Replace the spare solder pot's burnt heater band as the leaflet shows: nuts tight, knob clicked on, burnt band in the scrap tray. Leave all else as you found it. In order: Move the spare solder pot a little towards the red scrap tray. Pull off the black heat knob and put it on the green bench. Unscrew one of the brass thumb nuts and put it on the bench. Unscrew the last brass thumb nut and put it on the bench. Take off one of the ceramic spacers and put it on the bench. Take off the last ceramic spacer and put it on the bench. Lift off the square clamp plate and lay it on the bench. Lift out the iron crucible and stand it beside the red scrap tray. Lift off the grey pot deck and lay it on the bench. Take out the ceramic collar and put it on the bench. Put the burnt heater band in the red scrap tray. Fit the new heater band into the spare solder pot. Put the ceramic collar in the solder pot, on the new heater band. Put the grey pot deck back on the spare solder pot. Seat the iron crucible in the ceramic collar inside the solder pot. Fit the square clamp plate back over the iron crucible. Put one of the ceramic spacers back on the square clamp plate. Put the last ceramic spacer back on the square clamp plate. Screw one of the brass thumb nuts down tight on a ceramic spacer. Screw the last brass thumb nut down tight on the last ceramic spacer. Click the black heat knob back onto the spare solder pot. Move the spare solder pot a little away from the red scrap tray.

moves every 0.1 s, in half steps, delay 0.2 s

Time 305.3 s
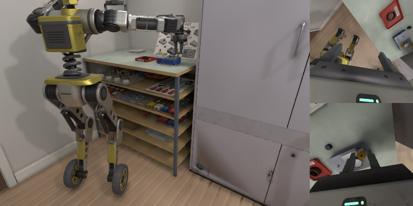C524 R540559594500600500576501435036e518509525 L436500591500600500600500502110e366460594

hold
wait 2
R500500500500500500464
hold
hold
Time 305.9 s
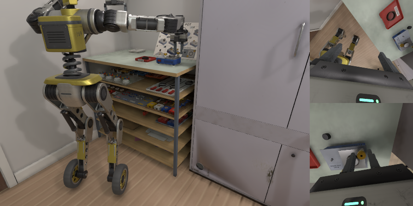C524 R540559594500600501588500452036e518508525 L436500591500600500600500502110e366460594

hold
R500500500500508500500
R500500500500548500500
R500500500499594502500
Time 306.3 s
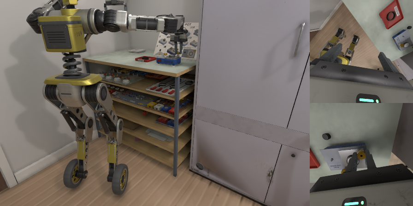C524 R540559594500600501588500452024e518508525 L436500591500600500600500502110e366460594

R500500500499616502500
R500500500500620500500
R499500502500622500500e502492501
R499500502500622500500
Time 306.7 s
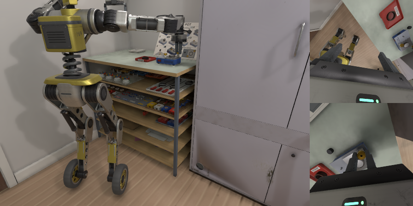C524 R540559594500600500549500413024e518509525 L436500591500600500600500502110e366460594

R499500502500620500500
R499500502500620500500
R499500502500622500500
R499500502499622502500
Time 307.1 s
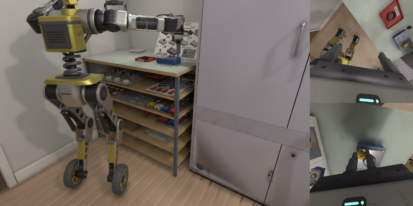C524 R540559593500600500463500407024e518508525 L436500591500600500600500502110e366460594

R500500503502620501500
R500500503500620500500
R500500503500622500500
R500500503502622501500
